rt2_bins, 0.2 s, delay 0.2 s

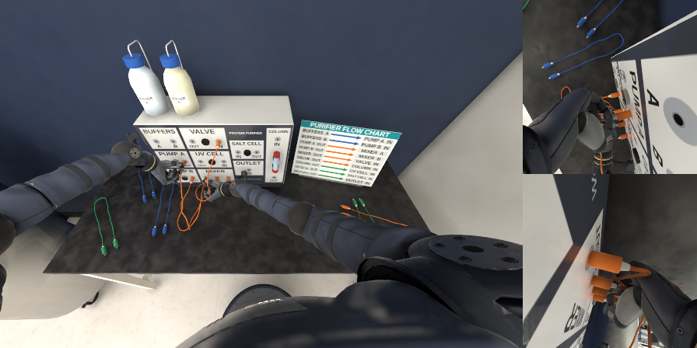R 652 115 95, 66 75 10, -7 19 -98, 0, tips 16 36 106, 19 52 107, 7 45 64, -10 42 57, -22 41 52. L 656 159 205, 23 -84 -49, -3 -51 86, 0, tips 17 -39 107, 19 -50 108, 6 -45 63, -10 -43 56, -22 -41 51. Base. Head -16 52. Camera 117 -19 763, 60 -17 -78, -28 -96 0

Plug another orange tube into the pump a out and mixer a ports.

0 118 133 127 128 128 128 254 128 128 128 128 128 128 128 128 128 128 128 128 128 128 128 128 128 128 128 129 128 255 128 128 128 128 128 128 128 128 128 128 128 128 128 128 128 128 128 128 128 128
